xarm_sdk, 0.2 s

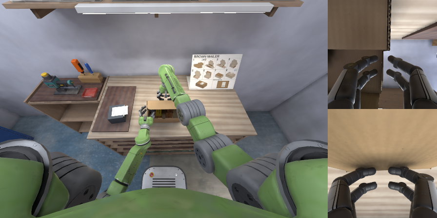R 631 -12 109, 1 0 -100, -1 100 0, 24, tips 18 -20 130, 18 20 130, -18 20 131, -18 -20 131. L 527 117 118, 98 -1 -18, 1 100 2, 21, tips 19 19 146, 18 -17 146, -18 -19 146, -18 18 146. Base. Head 0 57. Camera 99 1 777, 55 0 -84, 0 -100 0
right.set_servo_cartesian([631.0, -12.4, 109.4, 179.9, 0.5, -179.6])
right.set_gripper_position(159)
right.move_thumb(18.2, -19.9, 130.2)
right.move_index(18.4, 19.7, 130.3)
right.move_middle(-18.4, 20.1, 130.5)
right.move_ring(-18.4, -19.9, 130.7)
left.set_servo_cartesian([527.1, 117.0, 117.7, 174.6, 79.6, 174.2])
left.set_gripper_position(139)
left.move_thumb(18.6, 19.2, 146.4)
left.move_index(18.4, -17.4, 146.2)
left.move_middle(-18.4, -18.8, 146.2)
left.move_ring(-18.4, 18.1, 146.0)
base.move(0.0, 0.0, 0.0)
head.move(0.1, 57.0)

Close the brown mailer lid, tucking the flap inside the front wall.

right.set_servo_cartesian([630.2, -12.5, 109.0, 179.9, 0.6, -179.6])
right.set_gripper_position(166)
right.move_thumb(19.2, -19.9, 131.2)
right.move_index(18.4, 19.8, 130.2)
right.move_middle(-18.4, 20.2, 130.5)
right.move_ring(-18.4, -20.3, 130.5)
left.set_servo_cartesian([490.2, 116.3, 125.2, 175.0, 79.5, 174.6])
left.set_gripper_position(159)
left.move_thumb(18.6, 20.4, 146.4)
left.move_index(18.4, -19.4, 146.4)
left.move_middle(-18.4, -20.0, 146.9)
left.move_ring(-18.4, 19.8, 146.0)
base.move(-0.1, 0.0, 0.0)
head.move(0.1, 56.9)
